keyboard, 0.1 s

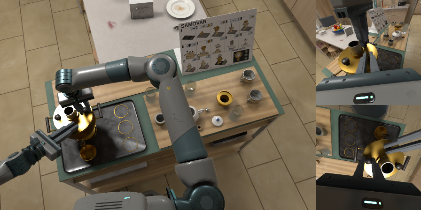R -322 1063 459, 0 100 0, -95 0 -32, 24. L -363 1066 386, 56 43 71, 79 0 -62, 11. Base. Camera 1294, 0 91 41, 100 0 0

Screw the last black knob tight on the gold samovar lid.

R> e11 x6 L> x11
